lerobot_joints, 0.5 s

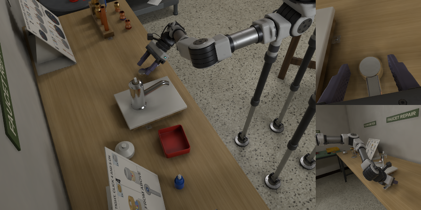R joints -2 86 115 105 148 92 -121, 718 -326 45, 78 9 -61, 11 -99 0, 62. Torso joints 668. Base. Camera 1055 677 1068, -23 -59 -78, -91 41 -4
{"j1.pos": -2.0, "j2.pos": 86.1, "j3.pos": 115.0, "j4.pos": 104.6, "j5.pos": 147.8, "j6.pos": 91.9, "j7.pos": -121.3, "grip.pos": 56, "t1.pos": 667.6, "forward.pos": 0.0, "left.pos": 0.0, "turn_left.pos": 0.0}

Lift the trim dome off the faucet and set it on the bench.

{"j1.pos": -18.4, "j2.pos": 97.4, "j3.pos": 109.2, "j4.pos": 119.8, "j5.pos": 143.9, "j6.pos": 89.4, "j7.pos": -115.1, "grip.pos": 68, "t1.pos": 667.2, "forward.pos": -0.1, "left.pos": 0.1, "turn_left.pos": 0.0}
